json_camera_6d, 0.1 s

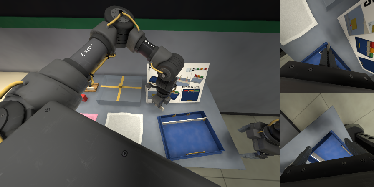R 488 232 470, 0 58 81, -42 74 -53, 110. L 115 71 601, 0 59 81, 72 -56 41, 3. Base. Head 25 54. Camera 683, 0 -58 -81
{"right": {"position": [0.488, 0.232, 0.470], "rotation": [0.907, 0.343, -0.244, -0.421, 0.736, -0.530], "gripper": 0.110}, "left": {"position": [0.115, 0.071, 0.601], "rotation": [-0.697, -0.576, 0.426, 0.717, -0.564, 0.411], "gripper": 0.003}, "base": [0.000, 0.000, 0.000], "head": [0.436, 0.946]}

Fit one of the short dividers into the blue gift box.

{"right": {"position": [0.488, 0.232, 0.470], "rotation": [0.907, 0.344, -0.243, -0.421, 0.736, -0.530], "gripper": 0.110}, "left": {"position": [0.172, 0.085, 0.590], "rotation": [-0.457, -0.716, 0.527, 0.889, -0.369, 0.270], "gripper": 0.000}, "base": [0.000, 0.000, 0.000], "head": [0.435, 0.946]}
